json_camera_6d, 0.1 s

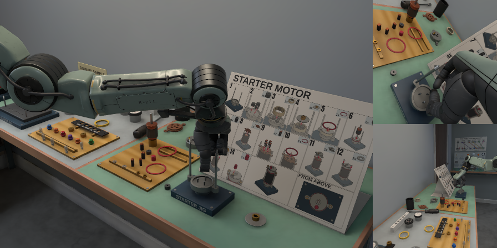R 50 110 947, 2 96 29, 17 -29 94, 1, tips 22 41 129, 24 68 131, 8 54 76, -13 52 68. Base. Camera 580, -1 -91 -42
{"arm": {"position": [0.050, 0.110, 0.947], "rotation": [-0.985, -0.034, 0.168, 0.171, -0.286, 0.943], "gripper": 0.001, "thumb": [0.022, 0.041, 0.129], "index": [0.024, 0.068, 0.131], "middle": [0.008, 0.054, 0.076], "ring": [-0.013, 0.052, 0.068]}, "base": [0.000, 0.000, 0.000]}

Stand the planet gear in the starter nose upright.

{"arm": {"position": [0.051, 0.121, 0.953], "rotation": [-0.990, -0.020, 0.141, 0.140, -0.288, 0.947], "gripper": 0.000, "thumb": [0.022, 0.047, 0.126], "index": [0.026, 0.062, 0.128], "middle": [0.009, 0.054, 0.076], "ring": [-0.013, 0.051, 0.068]}, "base": [0.000, 0.000, -0.001]}
